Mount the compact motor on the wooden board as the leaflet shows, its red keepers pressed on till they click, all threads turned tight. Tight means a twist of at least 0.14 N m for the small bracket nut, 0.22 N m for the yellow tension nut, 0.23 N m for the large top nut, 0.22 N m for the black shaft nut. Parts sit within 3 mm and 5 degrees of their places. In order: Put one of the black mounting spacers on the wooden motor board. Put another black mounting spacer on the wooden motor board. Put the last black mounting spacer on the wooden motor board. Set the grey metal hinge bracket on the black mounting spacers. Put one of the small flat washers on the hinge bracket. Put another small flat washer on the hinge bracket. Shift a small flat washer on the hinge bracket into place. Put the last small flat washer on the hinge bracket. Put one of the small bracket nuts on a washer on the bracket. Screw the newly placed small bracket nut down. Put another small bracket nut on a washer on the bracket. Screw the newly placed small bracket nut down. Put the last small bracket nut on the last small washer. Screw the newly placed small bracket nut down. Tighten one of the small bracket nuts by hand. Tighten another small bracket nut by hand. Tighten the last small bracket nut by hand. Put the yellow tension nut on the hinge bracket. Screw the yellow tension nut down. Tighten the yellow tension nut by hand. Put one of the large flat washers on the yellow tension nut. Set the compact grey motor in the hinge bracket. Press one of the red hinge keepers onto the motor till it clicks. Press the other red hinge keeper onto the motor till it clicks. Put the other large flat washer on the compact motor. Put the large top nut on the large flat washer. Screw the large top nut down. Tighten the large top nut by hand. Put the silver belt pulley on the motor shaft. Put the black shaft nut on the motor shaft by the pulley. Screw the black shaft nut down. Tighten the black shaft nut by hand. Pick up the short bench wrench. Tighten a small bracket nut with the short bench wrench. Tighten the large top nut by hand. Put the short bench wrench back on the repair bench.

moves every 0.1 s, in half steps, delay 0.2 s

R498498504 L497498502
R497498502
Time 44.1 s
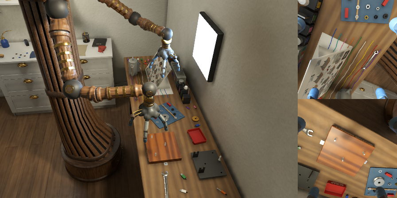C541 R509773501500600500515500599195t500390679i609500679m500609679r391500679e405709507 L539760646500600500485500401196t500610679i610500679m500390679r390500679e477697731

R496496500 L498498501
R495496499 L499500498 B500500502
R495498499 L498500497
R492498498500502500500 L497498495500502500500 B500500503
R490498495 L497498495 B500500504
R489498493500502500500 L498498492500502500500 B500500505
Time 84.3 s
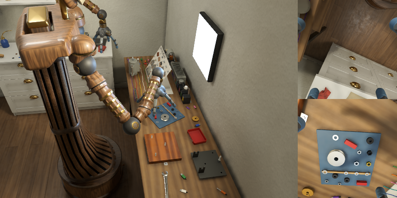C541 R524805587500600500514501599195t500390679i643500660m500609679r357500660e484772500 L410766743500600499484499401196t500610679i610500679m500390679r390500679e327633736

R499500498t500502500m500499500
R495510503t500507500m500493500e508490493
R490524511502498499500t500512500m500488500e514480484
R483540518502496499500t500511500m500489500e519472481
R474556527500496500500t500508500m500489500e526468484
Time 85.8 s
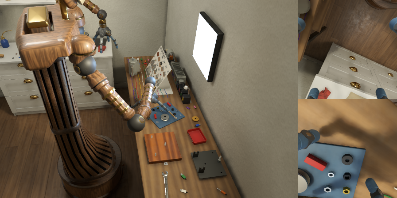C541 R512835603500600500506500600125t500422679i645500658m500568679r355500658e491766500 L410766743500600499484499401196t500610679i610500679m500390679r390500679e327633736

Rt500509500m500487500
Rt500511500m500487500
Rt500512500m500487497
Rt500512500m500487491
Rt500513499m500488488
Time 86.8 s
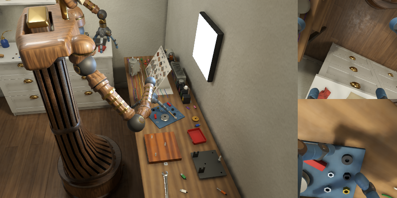C541 R512835603500600501506499600051t500459673i645500658m500529663r355500658e491766500 L410766743500600499484499401196t500610679i610500679m500390679r390500679e327633736

Rt500510494m500498500
Rt500508497
Rt500502500m500496498
Rt500503497i498500502m500484490r502500502
Rt500496499i501500499m500501500r499500499
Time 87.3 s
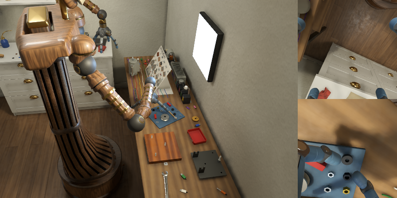C541 R512835603500600501506499600033t500473663i645500658m500526663r355500658e491766500 L410766743500600499484499401196t500610679i610500679m500390679r390500679e327633736

Rt500502500i501500499m500505503r499500499
Rm500508505
R499502498
R500510496499500498500t500501500i502500498r498500498
R500518496500500496500
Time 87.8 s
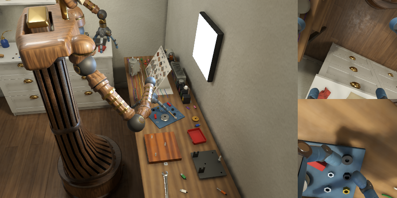C541 R512835603500600501506499600031t500474663i644500659m500525663r356500659e491766501 L410766743500600499484499401196t500610679i610500679m500390679r390500679e327633736

R498522497500500496500
R498520497
R499518498499500498500
R499516498
hold
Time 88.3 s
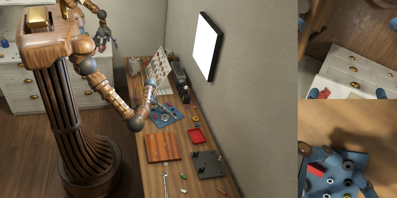C541 R513840602503600499506500600031t500474663i644500659m500525663r356500659e489768501 L410766743500600499484499401196t500610679i610500679m500390679r390500679e327633736

hold
Rt500503501i502500498m500498501r498500498
Rt500504501m500496501
Rt500504500
Rt500505500m500495500
Rt500505500m500495500
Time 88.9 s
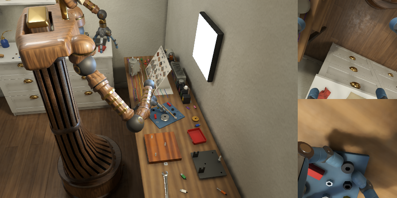C541 R512841602503600499506500600025t500478663i643500660m500522663r357500660e489768501 L410766743500600499484499401196t500610679i610500679m500390679r390500679e327633736

Rt500499500m500500501
Rt500500499i502500498m500498498r498500498
Rt500502498i497500502m500496497r503500502
Ri494500505r506500505
Ri494500505r506500505
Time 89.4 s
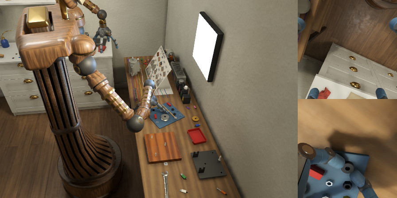C541 R512841602503600499506500600020t500480662i641500662m500520662r359500662e489768501 L410767743500600499484499401196t500610679i610500679m500390679r390500679e327633736

Ri497500502r503500503
Ri497500502r503500502
hold
Ri495500503r505500503
R499492498
R499484498i494500504r506500504
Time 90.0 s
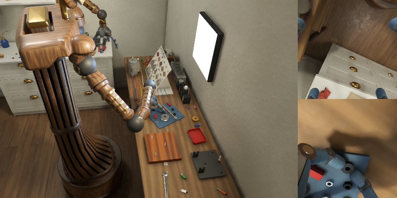C541 R512841602503600499506500600019t500481662i635500667m500520662r365500667e489768501 L410766743500600499484499401196t500610679i610500679m500390679r390500679e327633736

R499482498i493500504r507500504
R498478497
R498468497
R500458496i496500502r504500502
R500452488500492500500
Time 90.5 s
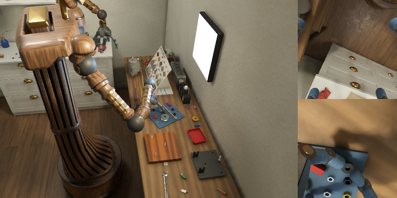C541 R512837602503600499506500600019t500481662i625500672m500519662r375500672e490767500 L410766743500600499484499401196t500610679i610500679m500390679r390500679e327633736

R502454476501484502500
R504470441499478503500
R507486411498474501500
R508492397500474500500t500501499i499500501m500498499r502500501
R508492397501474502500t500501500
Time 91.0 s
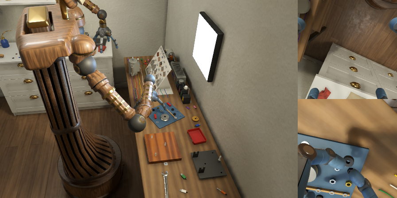C541 R513827594502600499493501600015t500482661i622500674m500517660r378500674e490759489 L410767743500600499484499401196t500610679i610500679m500390679r390500679e327633736

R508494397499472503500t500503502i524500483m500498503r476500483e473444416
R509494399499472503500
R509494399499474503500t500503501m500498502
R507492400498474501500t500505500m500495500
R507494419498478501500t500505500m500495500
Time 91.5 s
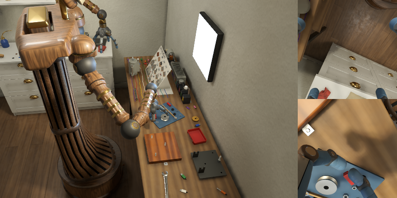C541 R516825566502600500467500594010t500485663i642500661m500515663r358500660e480745465 L410766743500600499484499401196t500610679i610500679m500390679r390500679e327634736

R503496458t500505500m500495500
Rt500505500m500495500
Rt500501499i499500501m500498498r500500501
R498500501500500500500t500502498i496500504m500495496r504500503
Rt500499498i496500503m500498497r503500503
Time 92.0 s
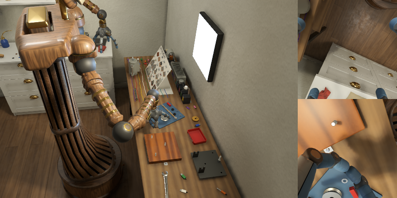C541 R517824552501600500456500590000t500492663i646500657m500509664r354500657e476738458 L410766743500600500484500401196t500610679i610500679m500390679r390500679e327633737

R498498497t500491500i499500501m500507500r501500501
Rt500484501i502500498m500516501r498500498
Rt500485501m500517501r498500498
Rm500511501r498500498
Ri505500496
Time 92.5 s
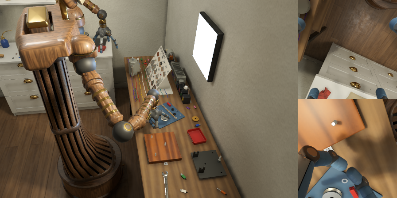C541 R517824552501600500456500590018t500480663i642500661m500518662r356500659e476738458 L410766743500600500484500401196t500610679i610500679m500390679r390500679e327633736

hold
Ri502500498
hold
hold
hold
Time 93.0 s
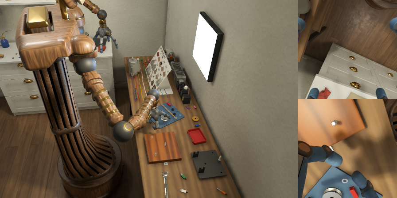C541 R517824552501600500456500590031t500474663i645500658m500525663r354500657e476738458 L410766743500600500484500401196t500610679i610500679m500390679r390500679e327633736

hold
R498500501
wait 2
R499502514500504500500
R498506532500508500500
R499510552500510500500
R498514569500514500500
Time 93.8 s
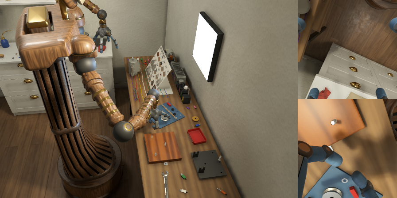C541 R517825555501600500458500591031t500474663i646500658m500525663r354500657e478741460 L410766743500600500484500401196t500610679i610500679m500390679r390500679e327633736

R497518584500518500500
R498520593500522500500
R497520595500522500500
R496520594502520499500
R496520582502518499500
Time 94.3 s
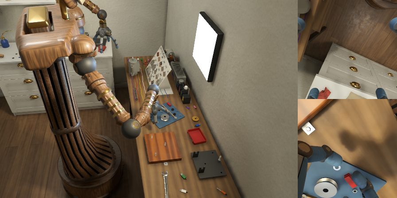C541 R517829577500600500473500596031t500474663i646500658m500525663r354500657e488753480 L410766743500600500484500401196t500610679i610500679m500390679r390500679e327633736

R498516569501516497500
R496510551501512497500
R499506533502508499500
R498504515
hold
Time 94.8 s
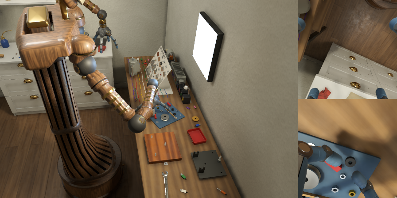C541 R516834596500600499488501599031t500474663i646500658m500525663r354500657e492761496 L410767743500600499484499401196t500610679i610500679m500390679r390500679e327633736

hold
hold
hold
R500510496501500497500
R501520495500500496500
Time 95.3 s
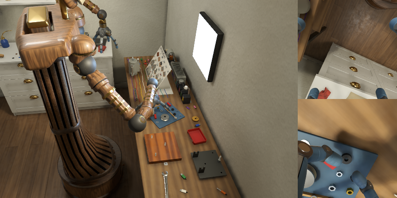C541 R516834597500600500489500599031t500474663i646500658m500525663r354500657e492761496 L410766743500600500484500401196t500610679i610500679m500390679r390500679e327633736

R500524493
R499522494501500497500
R500520496
R499518498
hold
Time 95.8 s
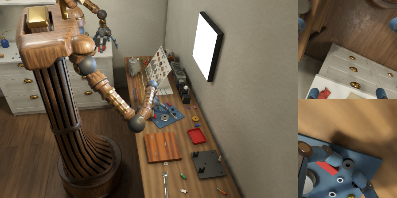C541 R517840596503600500489500599031t500474663i646500658m500525663r354500657e490763495 L410766743500600499484499401196t500610679i610500679m500390679r390500679e327633736

R499502498
Rt500502501m500498501
Rt500504501m500496501
Rt500504500
Rt500505500m500495500
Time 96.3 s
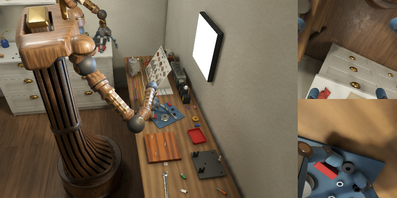C541 R517841597503600500489500599027t500477663i646500658m500523663r354500657e490763496 L410766743500600499484499401196t500610679i610500679m500390679r390500679e327633736

Rt500505500m500495500
Rt500499500m500499500
Rt500500499i499500501m500498498r501500501
Rt500502498i493500506m500496497r506500505
Rr508500506
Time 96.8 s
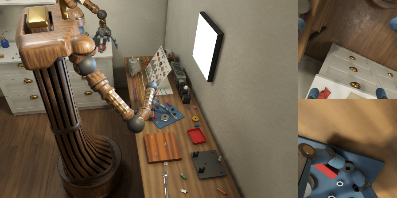C541 R517841597503600500489500599020t500480663i646500658m500520663r354500657e490763496 L410766743500600499484499401196t500610679i610500679m500390679r390500679e327633736

Ri492500506r508500506
Ri492500506r508500506
Ri492500506r507500505
Ri492500505r508500505
Ri492500505r508500505
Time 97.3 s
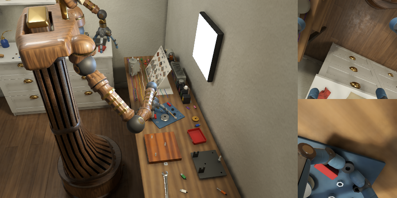C541 R517841597503600500489500599019t500480662i635500667m500519662r366500666e490764496 L410766743500600499484499401196t500610679i610500679m500390679r390500679e327633736

R499492498
R499486498i492500505
R498482497i493500504r506500504
R498476497i495500503r506500503
R499464498
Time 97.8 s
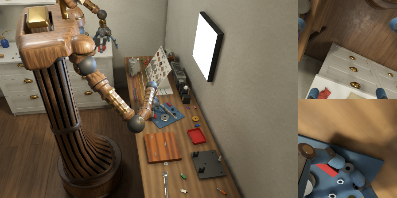C541 R517839597503600500489500599019t500480662i625500673m500519662r374500671e491763495 L410767743500600499484499401196t500610679i610500679m500390679r390500679e327633736

R498456497500498500500i497500501r503500502
R500452481500492500500
R501456462500484500500
R502470431499480503500
R503486405499478503500
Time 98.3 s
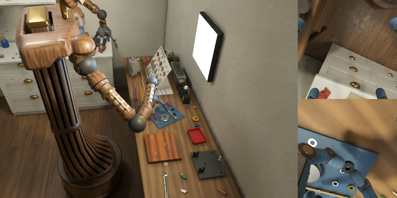C541 R517829594503600500484500599019t500480662i621500674m500519662r378500674e492760493 L410767743500600499484499401196t500610679i610500679m500390679r390500679e327633736

R503492393499478503500e468452412
R501492394499478503500e464448414
R503492393498476501500e459448417
R501492394498476501500e455448422
R501492394499478503500e451446427
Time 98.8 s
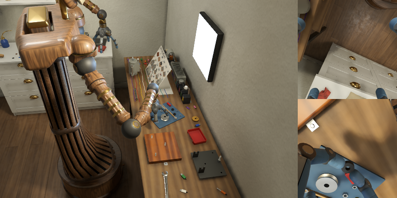C541 R518825565502600500461500592019t500480662i621500674m500519662r378500674e483745467 L410766743500600499484500401196t500610679i610500679m500390679r390500679e326633736

R502492396499478503500
R503494405498480501500
R502494419498484501500
R500494439501488502500
R500496458501492502500
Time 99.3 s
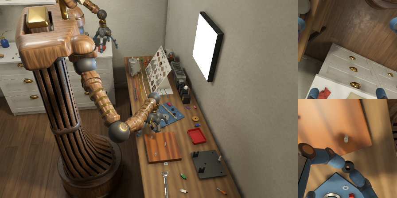C541 R519823539501600500444500583019t500480662i621500674m500519662r379500674e469731450 L410766743500600500484500401196t500610679i610500679m500390679r390500679e327633737

R499498479498496501500
hold
hold
hold
hold
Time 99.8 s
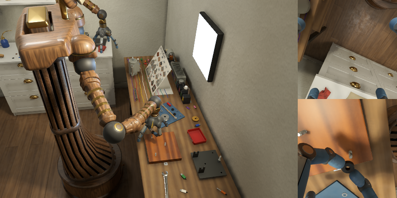C541 R519823533500600500441500580019t500480662i621500674m500519662r379500674e466728447 L410766743500600500484500401196t500610679i610500679m500390679r390500679e327633737

R493512497
R490524495501500497500
R490524495
R492518495
R496516498
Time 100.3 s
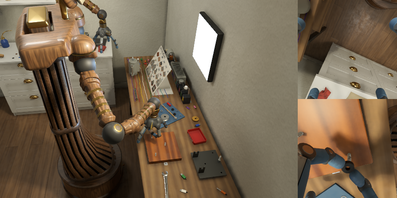C541 R517827533501600500441500580019t500480662i621500674m500519662r379500674e465730447 L410766743500600500484500401196t500610679i610500679m500390679r390500679e327633737

R497514499
R498518501
R497524499
R499526498
R499522498m500498499
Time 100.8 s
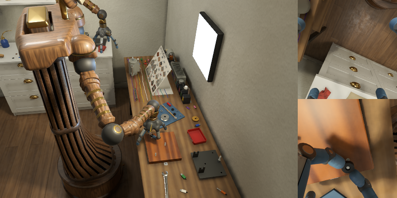C541 R517832533501600500441500580019t500480662i621500674m500519662r379500674e464733448 L410766743500600500484500401196t500610679i610500679m500390679r390500679e327633737

R499514498t500501500m500499500
Rt500499500m500501500
Rt500498500
Rt500498500m500502500
Rt500497500m500503500
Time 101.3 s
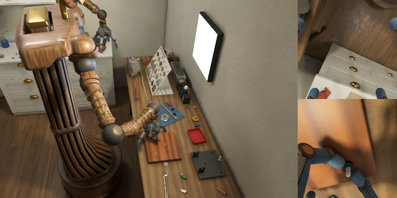C541 R517836533501600500441500580021t500480662i621500674m500520662r379500674e464734448 L410766743500600500484500401196t500610679i610500679m500390679r390500679e327633737

Rt500497500i502500499m500504500r498500499
Rt500497500i513500493r487500492
Ri516500490m500503500r484500490
Ri516500489r484500489
Ri513500490r488500491
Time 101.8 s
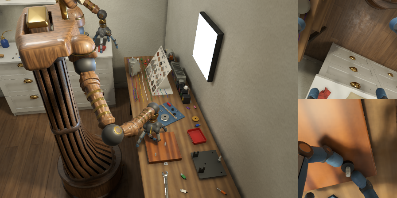C541 R517836533501600500441500580030t500475663i631500669m500524662r368500668e464734448 L410766743500600500484500401196t500610679i610500679m500390679r390500679e327633737

Ri509500493r491500493
Ri506500496m500500501
hold
Ri501500499
R500498500500498500500t500497500m500503500
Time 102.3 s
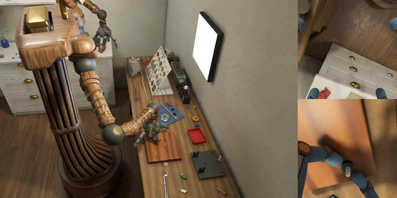C541 R517836533501600500441500580031t500475662i646500658m500526663r354500658e464734448 L410766743500600500484500401196t500610679i610500679m500390679r390500679e327633737

R510490508500496500500t500491501i502500498m500510501
R522480517501494502500t500489506m500515508
R532468534501488502500t500485514m500517515r500500499
R536458551501484502500t500484514m500517514
R531454570501482502500t500487508m500512507r499500499
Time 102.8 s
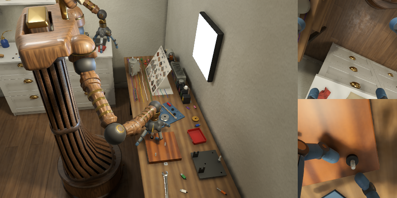C541 R520833536500600500438500578053t500465667i644500660m500537668r355500658e467733450 L410766743500600500484500401196t500610679i610500679m500390679r390500679e327633737

R526456585501480502500m500506502
R524464593502480503500
R524472598502478503500t500498500i503500497
R527480598502478503500t500499501
R530484599504478502500
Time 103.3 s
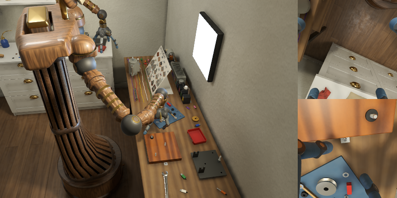C541 R530821560497600501423497563083t500449678i644500660m500551679r354500657e491730466 L410766743500600500484500401196t500610679i610500679m500390679r390500679e327633737

R531488598504476502500
R530490596503476501500
R530492596503478501500
R531496598504478502500i504500496e554494593
R532508595504478502500
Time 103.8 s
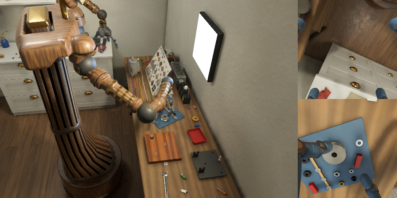C541 R537818585494600502412494547083t500448679i643500660m500552679r354500657e506731485 L410766743500600500484500401196t500610679i610500679m500390679r390500679e327633736

R533518592504478500500
R526526582504480500500
R524528570504484500500
R516524549503488501500
R510516529502492499500
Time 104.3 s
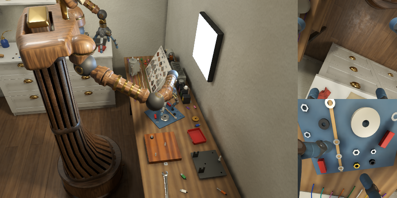C541 R546823611490599502404490528083t500448679i643500660m500552679r354500657e517731511 L410767743500600500484500401196t500610679i610500679m500390679r390500679e326633736

R505506511
hold
hold
R501500497
hold
